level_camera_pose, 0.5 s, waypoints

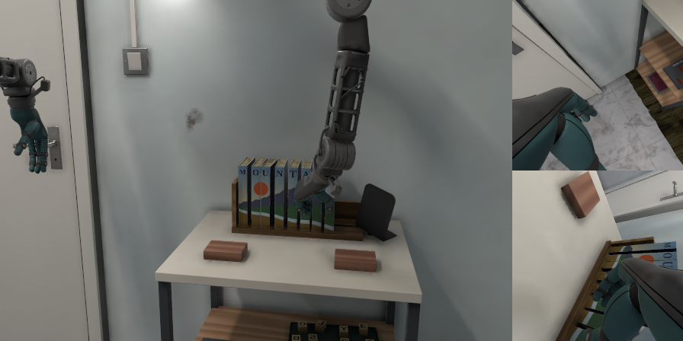R 166 406 1264, 38 77 50, -90 20 38, 41, tips 14 19 124, 21 74 125, 4 75 125, -13 75 122. L -583 261 1242, -1 83 -56, -9 -56 -83, 96, tips 15 12 123, 21 -106 124, 4 -106 125, -13 -107 122. Base. Camera 507, 0 23 97, 100 0 0
R542602566538577550410520538041t500500500i500500500m500500500r500500500 L354565560499583444491444417096t500500500i500500500m500500500r500500500 B500500500

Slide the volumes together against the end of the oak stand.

R577595552578555529442547567040i500500501 L354565561499583444491444417096
